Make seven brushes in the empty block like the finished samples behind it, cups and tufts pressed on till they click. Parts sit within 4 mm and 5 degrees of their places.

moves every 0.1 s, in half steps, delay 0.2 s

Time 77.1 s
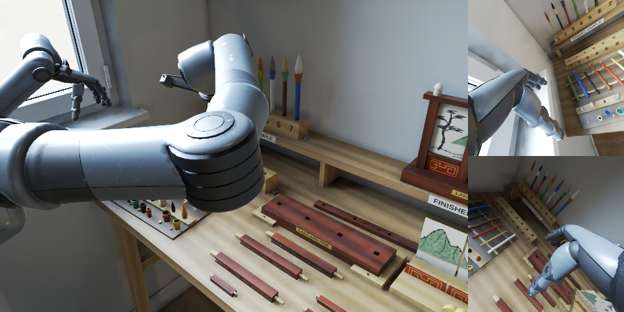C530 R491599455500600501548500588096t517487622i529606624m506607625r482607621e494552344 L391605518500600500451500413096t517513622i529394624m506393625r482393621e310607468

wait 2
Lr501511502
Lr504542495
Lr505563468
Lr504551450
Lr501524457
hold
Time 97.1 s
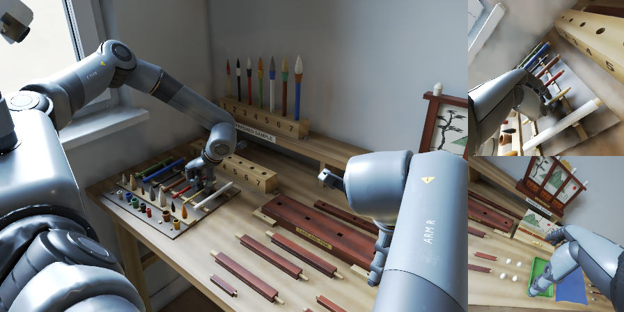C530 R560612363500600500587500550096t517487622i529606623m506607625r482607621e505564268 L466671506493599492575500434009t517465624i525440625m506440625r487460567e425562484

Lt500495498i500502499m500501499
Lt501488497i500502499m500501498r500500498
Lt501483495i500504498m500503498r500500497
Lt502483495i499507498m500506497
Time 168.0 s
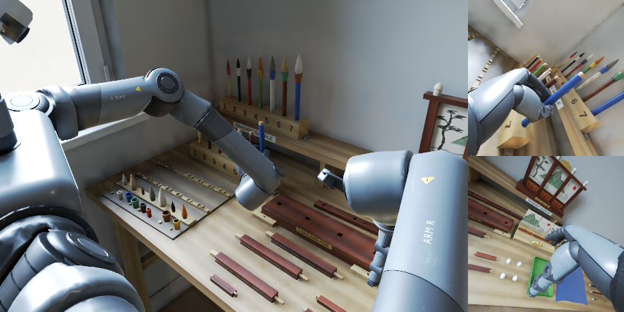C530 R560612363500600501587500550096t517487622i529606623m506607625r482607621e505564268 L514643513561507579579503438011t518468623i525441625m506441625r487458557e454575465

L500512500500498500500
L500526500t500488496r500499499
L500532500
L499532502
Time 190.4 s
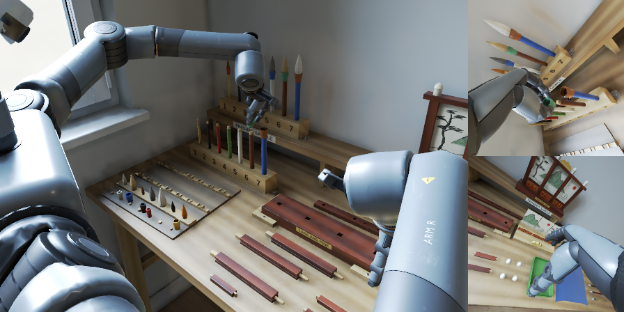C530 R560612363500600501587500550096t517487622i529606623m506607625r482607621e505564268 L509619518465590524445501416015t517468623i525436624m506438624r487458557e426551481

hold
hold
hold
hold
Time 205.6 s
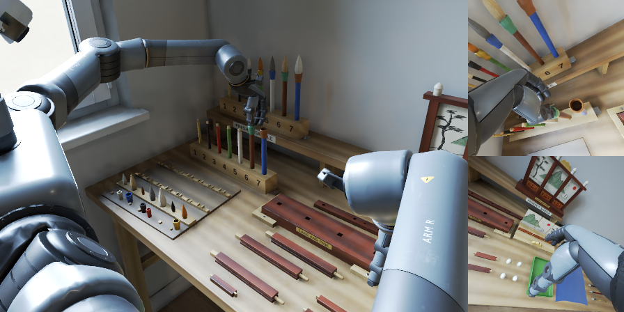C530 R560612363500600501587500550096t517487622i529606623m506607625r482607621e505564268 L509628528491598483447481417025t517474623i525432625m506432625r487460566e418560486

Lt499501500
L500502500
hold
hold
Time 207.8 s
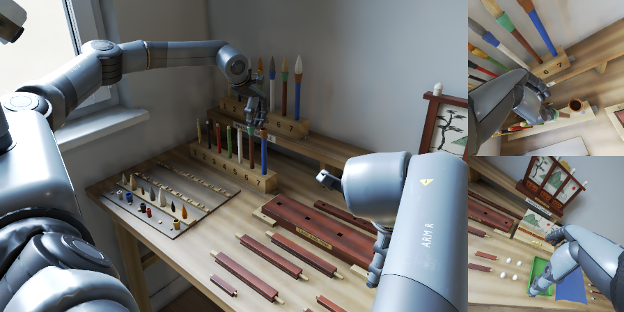C530 R560611362500600501587499550096t517487622i529606623m506607625r482607621e505564268 L509628527491598482447480418028t516476623i525432625m506432625r487460566e419562485

hold
L497534505
L498526506t502494500
L499516504
L501506503
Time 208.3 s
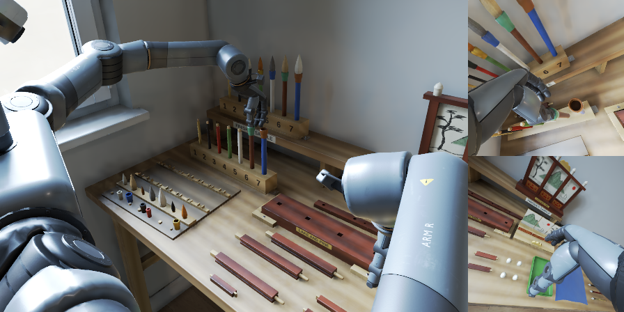C530 R560611363500600501587499550096t517487622i529606623m506607625r482607621e505564268 L509628528491598482447480418027t517475624i525432625m506432625r487460566e419562485

L499496502
L499490502
L499482502t500498499
L500478500
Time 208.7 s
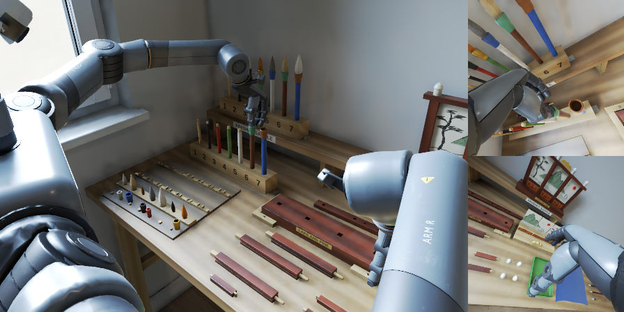C530 R560612363500600500587500550096t517487622i529606623m506607625r482607621e505564268 L509628528490598483447480417023t518472624i525432625m506432625r487460566e418561486

L500482500t499500499
L500492500t499501500
Lt499501500
Lt499501500
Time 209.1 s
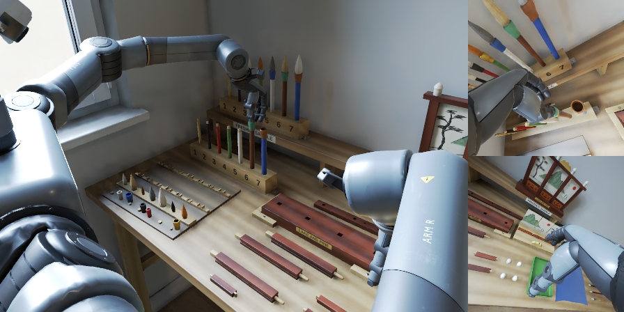C530 R560612363500600501587500550096t517487622i529606623m506607625r482607621e505564268 L509624528490598483447481417023t517472623i525432625m506432625r487460566e418559485

Lt499501500
Lt500502500
hold
hold
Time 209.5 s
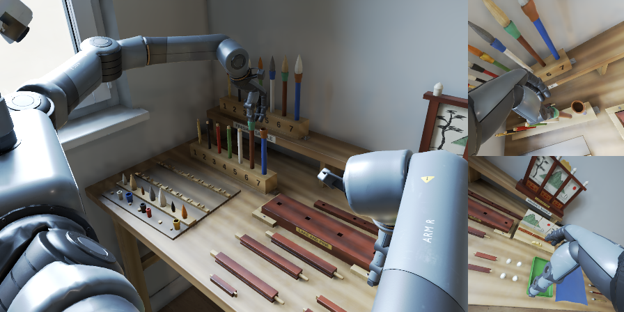C530 R560612363500600500587500550096t517487622i529606623m506607625r482607621e505564268 L509624528491598483447481417025t517473623i525432625m506432625r487460566e418559485

hold
L499506497
L496514495
L494516494504500498500t500501501
L494512494510500492500
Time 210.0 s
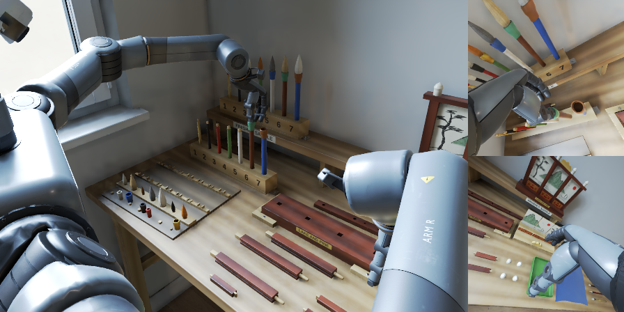C530 R560612363500600500587500550096t517487622i529606623m506607625r482607621e505564268 L509625528491598483447481417026t517474623i525432625m506432625r487460566e417560486

L494504494518500488500
L494496491524500485500
L495490489525500483500
L495490489525500483500
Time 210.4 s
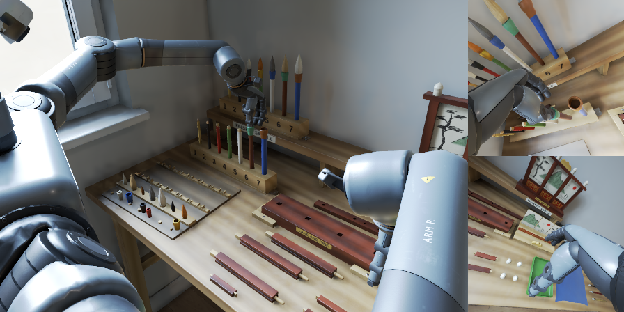C530 R560612363500600500587500550096t517487622i529606623m506607625r482607621e505564268 L508627527497600493446493416027t517476624i525432625m506432625r487460566e411558486

L495492489527500484500t499501499
L495492489527500484500
L492492490525498483500
L494492491525498483500
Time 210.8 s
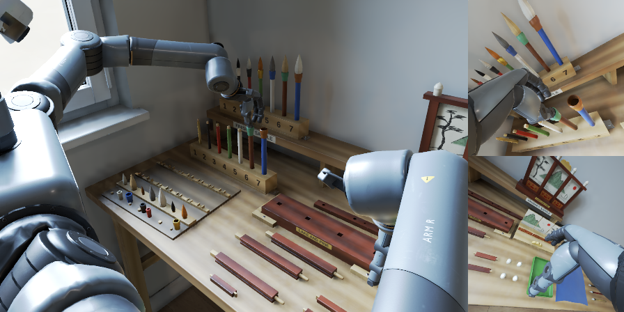C530 R560612364500600500587500550096t517487622i529606623m506607625r482607621e505564268 L508625526510599514446517417024t517473623i525432625m506432625r487460566e405555486

L496492495519500489500t500503501
L498490499512500493500t500504501
L501488503
L501488503
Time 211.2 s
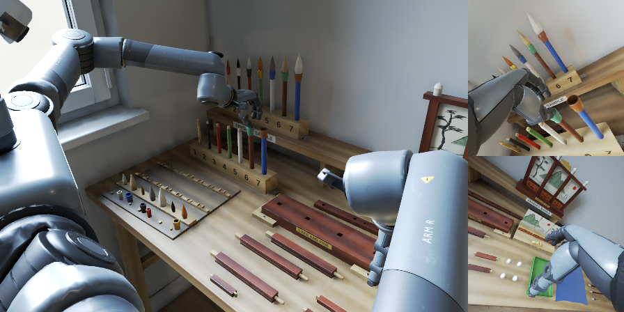C530 R560612363500600500587500550096t517487622i529606623m506607625r482607621e505564268 L508623526520593530449536422025t516474623i525432625m506432625r487460566e401554486

L501492503t500499500
hold
hold
hold
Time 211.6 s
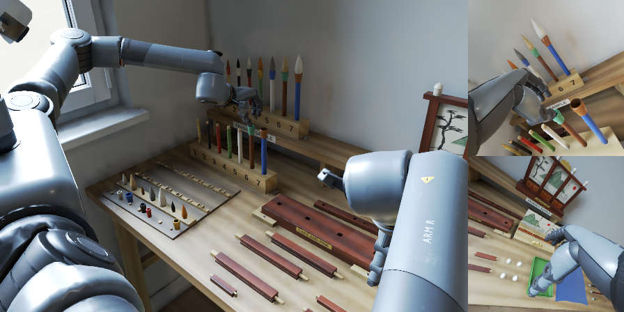C530 R560612363500600501587500550096t517487622i529606623m506607625r482607621e505564268 L508621526521593531450537422027t516476624i525432625m506432625r487460566e401554486

hold
hold
hold
hold
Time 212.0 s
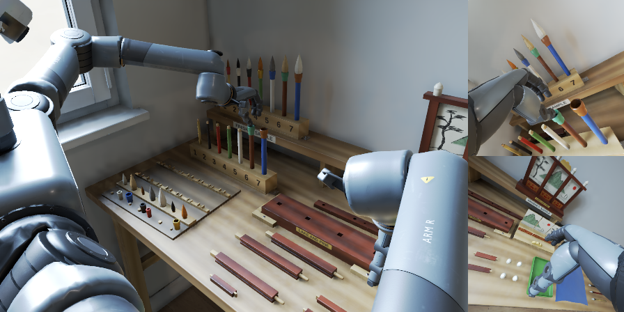C530 R560612363500600501587500550096t517487622i529606623m506607625r482607621e505564268 L508621526521593531450537422026t517475624i525432625m506432625r487460566e401554486

hold
L488482497
L472470491497496501500
L443490484493492503500
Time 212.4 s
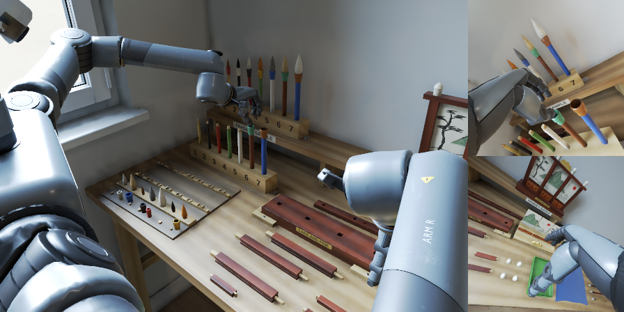C530 R560612363500600500587500550096t517487622i529606623m506607625r482607621e505564268 L508621526521593531450537422026t517475624i525432625m506432625r487460566e400553486

L418522479491488503500t500499500m500501500
L404540478491486503500
L406542476489488505500
L406544476489488505500
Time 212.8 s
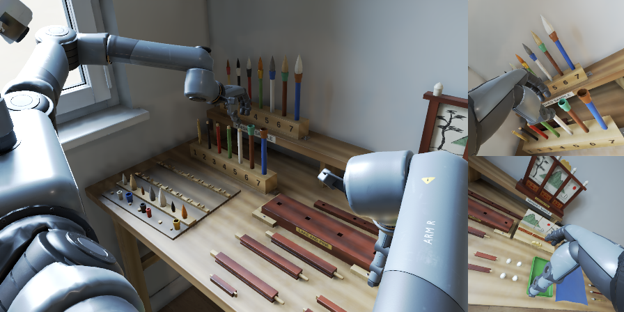C530 R560612363500600501587500550096t517487622i529606623m506607625r482607621e505564268 L494621522518594528455533417026t517474624i525432625m506432625r487460566e388552484

L406542476489486505500
L406542476489486505500
L406544476489486505500
L406544476488486504500
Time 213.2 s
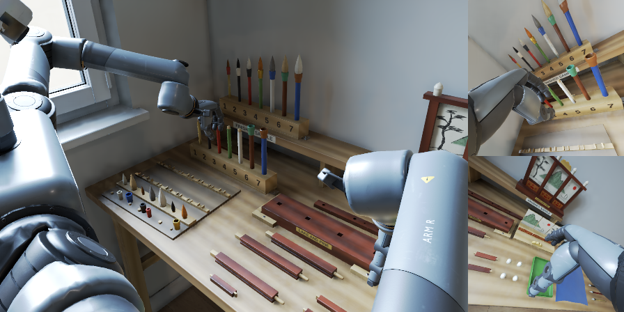C530 R560612363500600501587500550096t517487622i529606623m506607625r482607621e505564268 L473630517513597522463525411025t517474624i525432625m506433625r487460566e375550480

L406542476488486504500
L406542476489486505500
L406542476489488505500e449496464
L406542476489488505500
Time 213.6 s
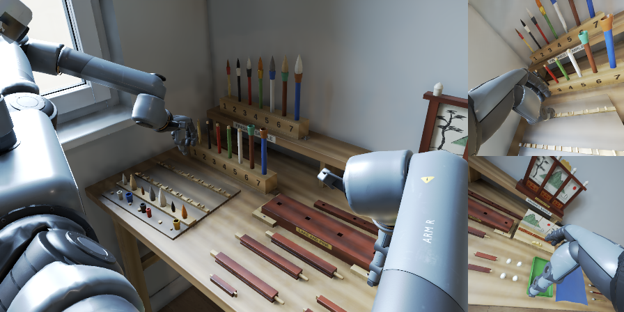C530 R560612363500600501587500550096t517487622i529606623m506607625r482607621e505564268 L452639511508598515472517406025t517474624i525432625m506433625r487460566e364548474

L406542476491486503500
L404542478491486503500
L406542476489486505500
L407540477489486505500e469490463
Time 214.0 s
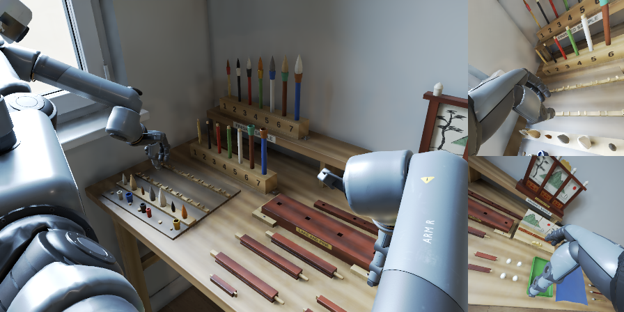C530 R560612363500600501587500550096t517487622i529606623m506607625r482607621e505564268 L431648505504600509481510402025t517474624i525432625m506433625r487460566e354546465

L412540478491488503500e473490465
L427532483492490502500e483490472
L448524488493494503500e490492482
L473512494496496502500
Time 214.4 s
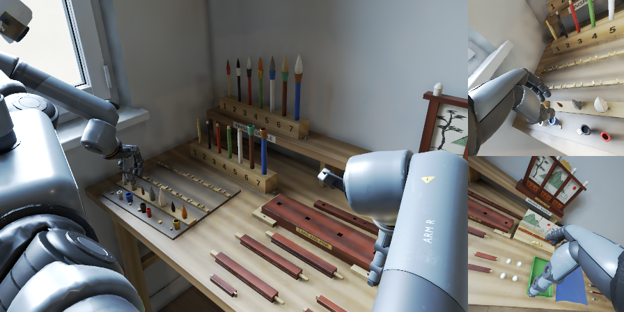C530 R560612363500600501587500550096t517487622i529606623m506607625r482607621e505564268 L411656500501600502490502401025t517474624i525432625m506433625r487460566e349544458

hold
hold
hold
hold
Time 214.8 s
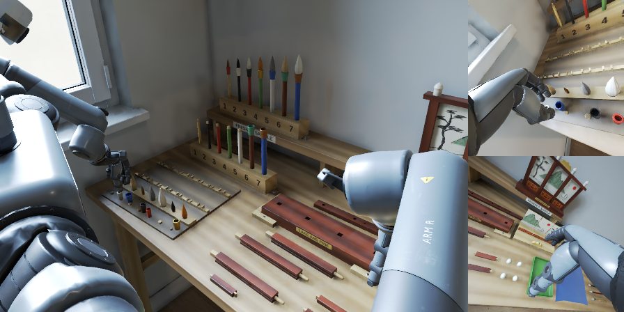C530 R560612363500600500587500550096t517487622i529606623m506607625r482607621e505565268 L406659499500600500492500400025t517474624i525432625m506433625r487460566e348543456

L508512498
L517524497
L516532498
L511532498
L504528498
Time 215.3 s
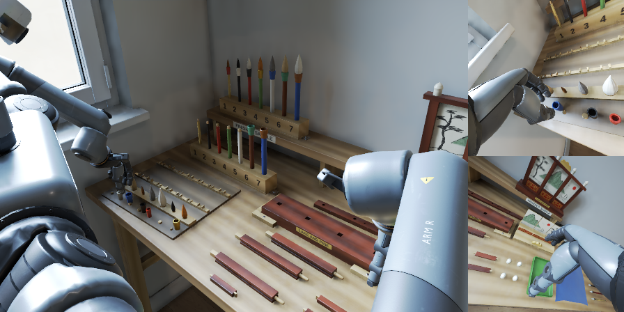C530 R560612363500600501587500550096t517487622i529606623m506607625r482607621e505565268 L408662498500600500492500400025t517474624i525432625m506433625r487460566e351546462

L501522498t500497500i500504500m500503500
L498514499t500495500i499506500m500505500
L500506500t500495500m500505500
Lt500495500i499506500m500505500
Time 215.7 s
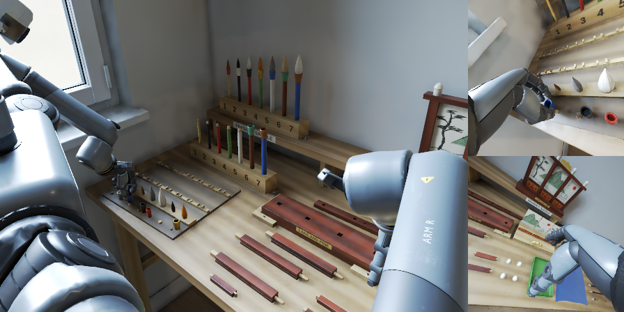C530 R560612363500600501587500550096t517487622i529606623m506607625r482607621e505565268 L409668498500600500492500400022t517472624i525434625m506434625r487460566e355548467

Lt500501500i500501500m500505500
Lt501497499i500503499m500501499
Lt501490497i500505498m500503498r500500498
Lt501484495i499507497m500504497r500500497
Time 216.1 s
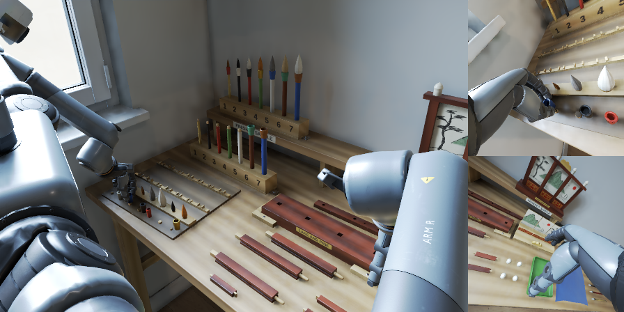C530 R560612363500600501587500550096t517487622i529606623m506607625r482607621e505565268 L409668498500600500492500400016t517471624i525438625m506439625r487460566e355548467

Lm500505498
L500496500i499507498m500506498r500500497
L502476501r500500497
L508454503501502503500i499508498
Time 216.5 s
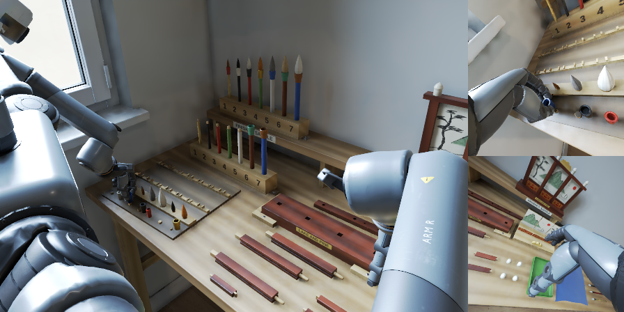C530 R560612363500600500587500550096t517487622i529606623m506607625r482607621e505565268 L409668498500600500492500400013t516468623i525438624m506439624r487460564e355548467

L535444509501506506500t502486496m500507497r500500497
L567444518503510509500i499509497
L586450526505514511500r500499497
L594456528505514511500
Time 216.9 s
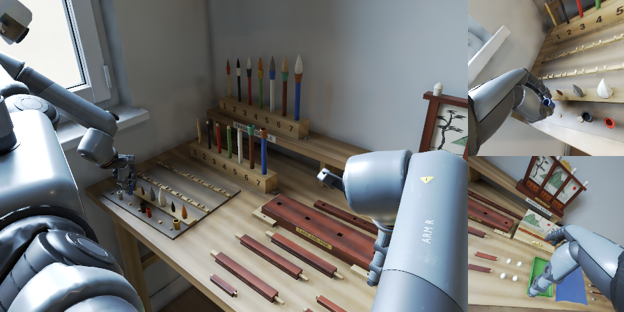C530 R560611363500600501587500550096t517487622i529606623m506607625r482607621e505565268 L414658500497600501490501401013t516468623i525438625m506439624r487460560e353546464

L592458527504514512500
L592456527504514512500r500499499
L592456524507516512500
L593458525507516512500
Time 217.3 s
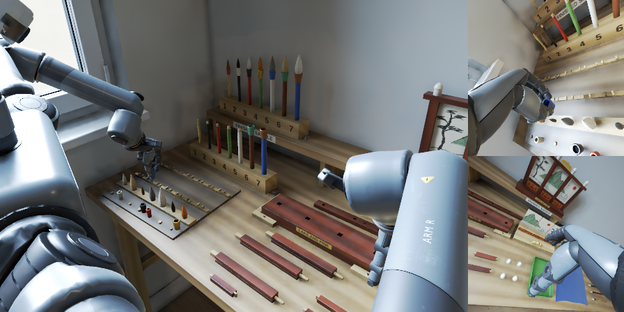C530 R560612363500600500587500550096t517487622i529606623m506607625r482607621e505565268 L434649506488599505479502402013t516468623i525439625m506439624r487459558e363549473

L592458527505514511500
L592458527505514511500e573504531
L592458527507514512500
L593456525507516512500
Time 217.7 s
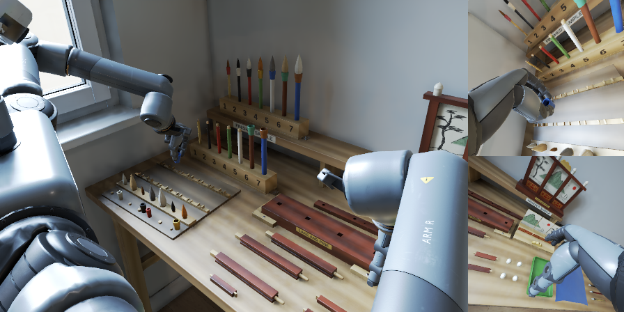C530 R560612363500600500587500550096t517487622i529606623m506607625r482607621e505564268 L454640512481598510468503405013t516468623i525439625m506439624r487458557e378551481

L592460524504516512500
L592458527505514511500
L592458527507514512500
L591458526507514512500
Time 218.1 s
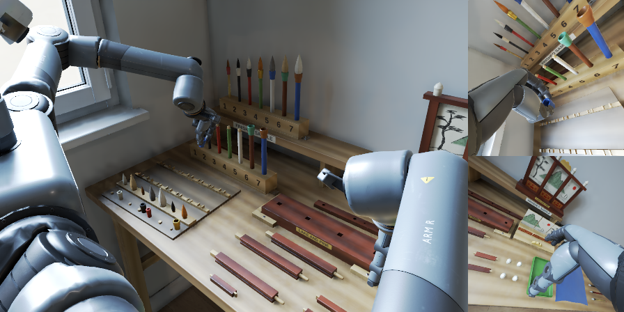C530 R560612363500600501587500550096t517487622i529606623m506607625r482607621e505564268 L474631518473595516457503410013t516468623i525439625m506439624r487458557e395552485

L590462528505514511500
L586468530506514509500
L567488529504510505500
L543506526503504502500
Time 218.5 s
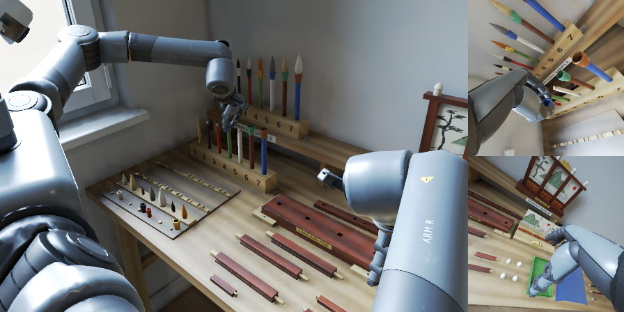C530 R560612363500600500587500550096t517487622i529606623m506607625r482607621e505564268 L493622525466591522448501414013t516468623i525439625m506439624r487458557e413553485

L518512517
hold
hold
L498498499
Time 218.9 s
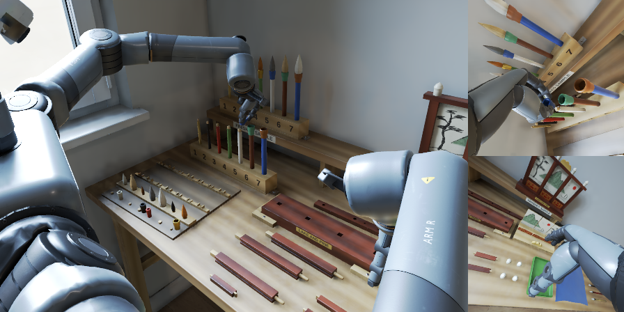C530 R560612363500600500587500550096t517487622i529606623m506607625r482607621e505564268 L502623529464590525446502416013t516468623i525439625m506439624r487458557e419555484

hold
hold
hold
L492512504498500499500
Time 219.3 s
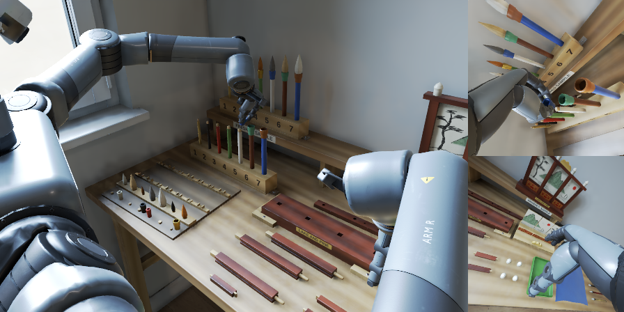C530 R560612363500600501587500550096t517487622i529606623m506607625r482607621e505564268 L502622529465590525446502416013t516468623i525439625m506439624r487458557e419555484

L487524506
L489522505
L495512504
L493506503
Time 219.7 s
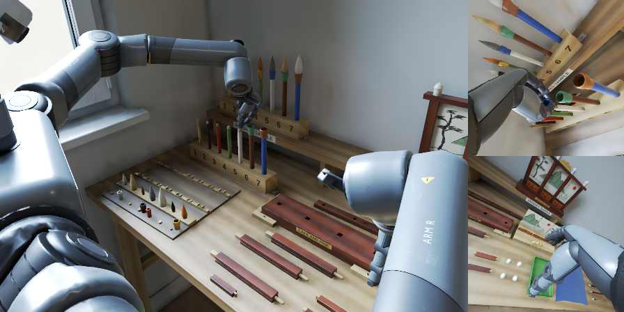C530 R560612363500600501587500550096t517487622i529606623m506607625r482607621e505564268 L500626530465591524446502416013t516468623i525439625m506439624r487458557e418556485

L489502505499500497500
L488498507493500486500
L488496507483500475500
L486494510479500467500
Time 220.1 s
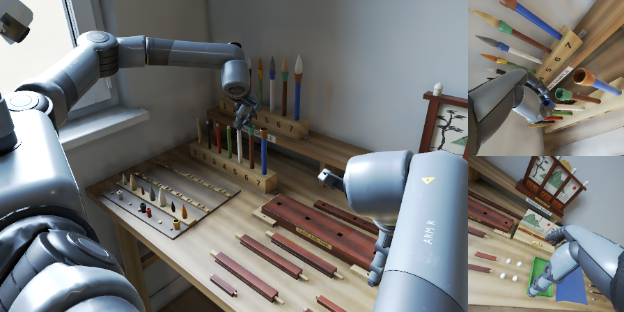C530 R560612363500600501587500550096t517487622i529606623m506607625r482607621e505564268 L498627531469593522446502416013t516468623i525439625m506439624r487458557e415556486

L487496508479500467500
L490500508479500467500
L492502504480500468500
L495500504489500481500
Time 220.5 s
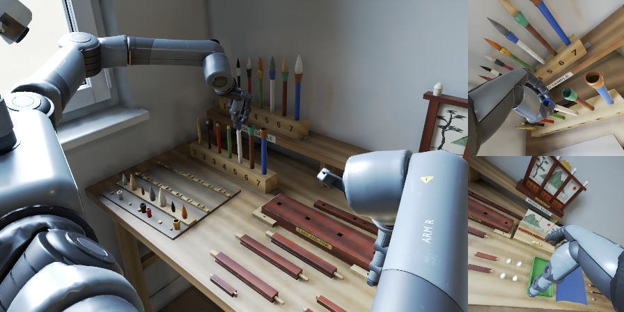C530 R560612363500600501587500550096t517487622i529606623m506607625r482607621e505564268 L497627532493599507446502416013t516468623i525439625m506439624r487458557e403557487

hold
hold
hold
hold
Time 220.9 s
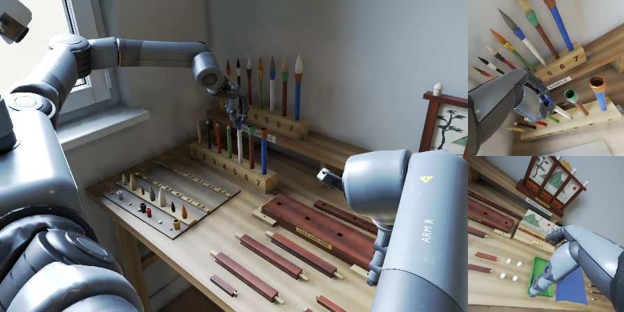C530 R560612363500600500587500550096t517487622i529606623m506607625r482607621e505564268 L496627532501600502446502416013t516468623i525439625m506439624r487458557e399557487

L497502501t502489497i499506498m500505498r500499499
L498504499t501496499i500502499m500502499r500499500
L500504500t500501500i500499500m500499500r500501500
Li500499500r500501501
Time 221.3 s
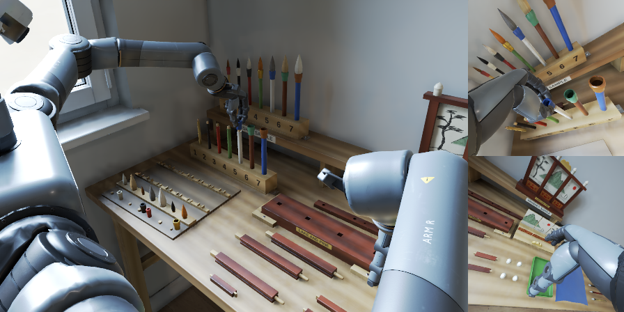C530 R560612363500600500587500550096t517487622i529606623m506607625r482607621e505564268 L496628532501600502446502416013t517469623i525438625m506439624r486457557e399557487

L500502500t500502500i500498500m500498500
Lt500502500i500498500m500497500
Lt500503500i500497500m500496500
Li500497500r500500502
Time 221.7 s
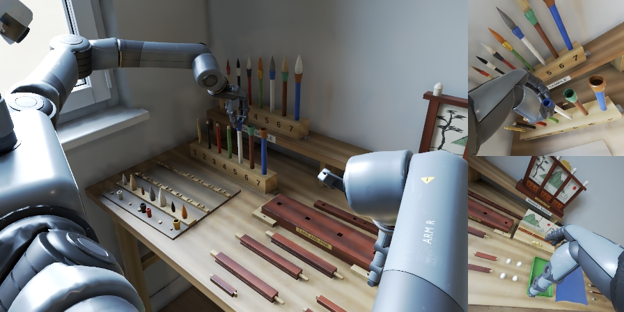C530 R560612363500600501587500550096t517487622i529606623m506607625r482607621e505564268 L496628532501600502446502416018t517471623i525436625m506436624r487458557e399558487

Lm500498500r500501505
L500496500r500502506
L500486500r500501505
L503478499t500498500i500503500m500503500r500500505
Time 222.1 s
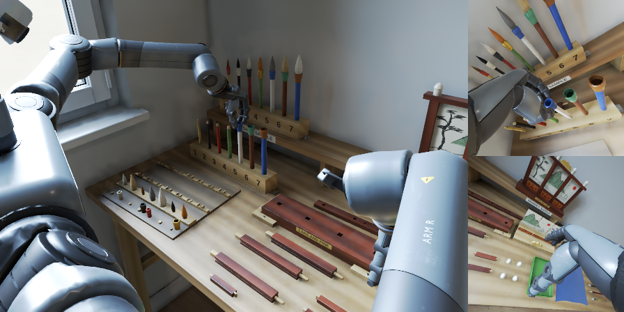C530 R560612363500600500587500550096t517487622i529606623m506607625r482607621e505564268 L496628532501600502446502416023t517473623i525433625m506433624r487460562e399557487

L503480499t500495500i500505500m500505500
L500486500t500496500i500505500
Lt500496500i499505500m500505500e501490498
Lt500497500i499505500m500505500
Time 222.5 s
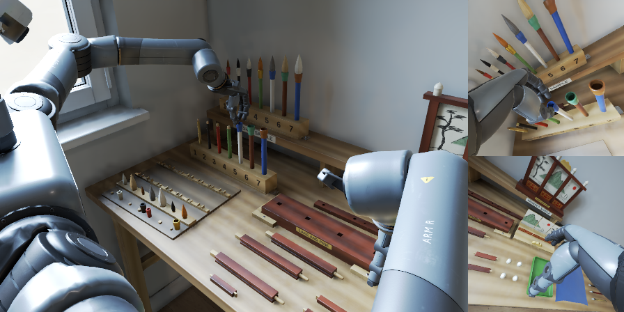C530 R560612363500600501587500550096t517487622i529606623m506607625r482607621e505564268 L497624532501600502446502416016t517469623i525437625m506437625r487460567e399557487

Lt500497500i500505500m500505500
Lt500496500
L500506500t500498500i500501500m500501500
L499514502t500497499i500503499m500502499r500500499
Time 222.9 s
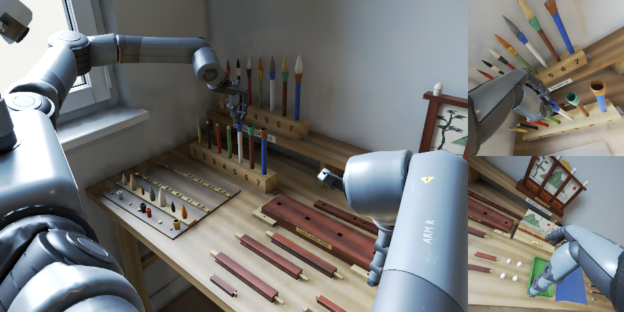C530 R560612363500600501587500550096t517487622i529606623m506607625r482607621e505564268 L497624532501600502446502416007t517466623i524443625m506443625r487459567e399555487

L501522503t500499500i500500499m500501500r500501500
L501526503t500497499i500502499m500502499r500500499
L498530503t501492498i500505499m500504499r500500498
L497536505t502487496i499508498m500506497r500500497
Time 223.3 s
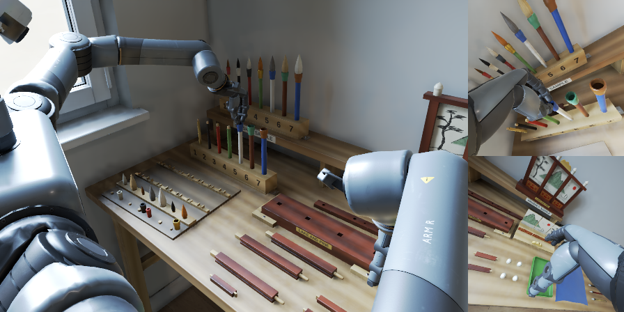C530 R560611363500600501587500550096t517487622i529606623m506607625r482607621e505564268 L497626532502600502446503416003t517463623i524444624m506444624r487460566e400556487

L497536505m500506497r500500497
Lr500500497
Lt501491497i500506498m500505497r500500497
Lt501492498i500505498m500504498r500500497
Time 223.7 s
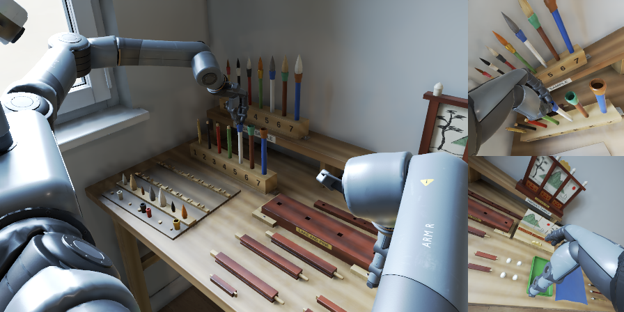C530 R560611362500600501587499550096t517487622i529606623m506607625r482607621e505564268 L497626532503600502447504416001t517462622i524445624m506444624r487460563e400557487

L498534503t501493498
L498520503t501498499i500501499m500500499r500500501
L499502502t500506501i501494500m500494500r500500504
L498482496499498502500t500512501i501489500m500489500r500500506
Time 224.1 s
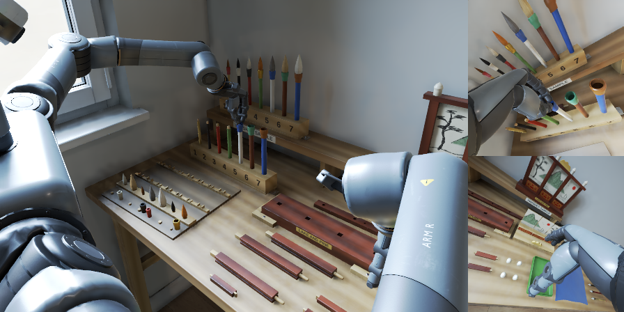C530 R560612363500600501587499550096t517487622i529606623m506607625r482607621e505564268 L497626532502600502447503416001t517461622i524444624m506444624r487460560e400557487

L491466485500494500500t500513502i501489501r500500505
L471482460500482500500
L455514434497470501500t500502500i500499500m500499500
L448538425496464502500
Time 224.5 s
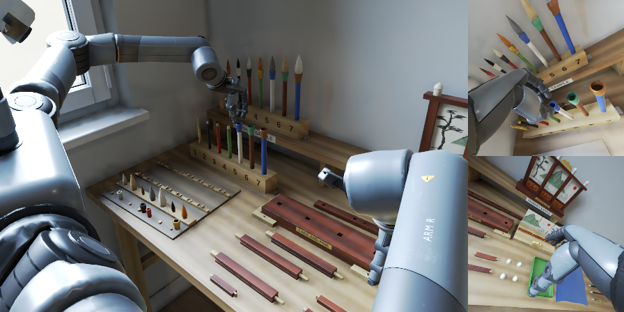C530 R560612364500600500587500550096t517487622i529606623m506607625r482607621e505564268 L494622529501600502452502412023t517473624i525433625m506434624r487460566e396554486

L448546425496464502500
L448548425496464502500
L447546424498462503500
L448544423499462502500
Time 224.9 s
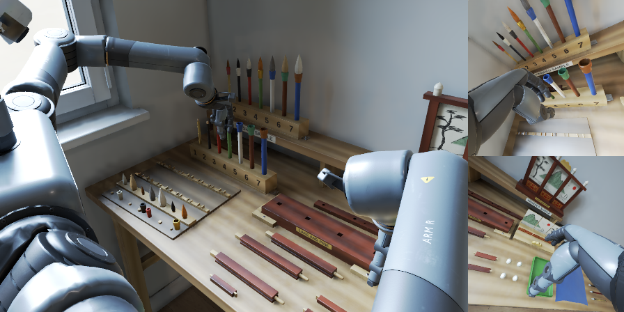C530 R560612363500600500587500550096t517487622i529606623m506607625r482607621e505564268 L483631513501600501477501403023t517473623i525434625m506434624r487460567e391553485

L448544423497464501500
L447546424496464502500
L447546424496462502500e521508504
L448546425498462503500
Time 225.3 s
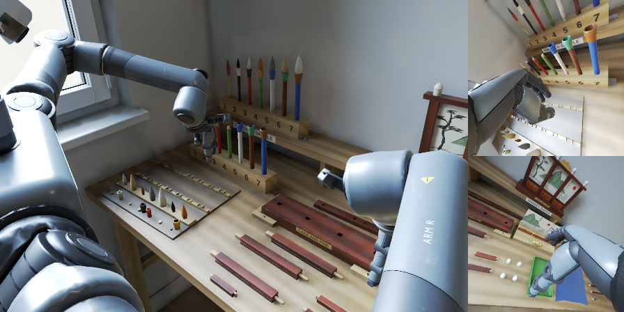C530 R560612363500600501587500550096t517487622i529606623m506607625r482607621e505564268 L472639496501600501504501400023t517473623i525434625m506434624r487460567e392555486

L450544424498462503500
L448544423496462502500
L447544424496464502500
L447544427496464502500
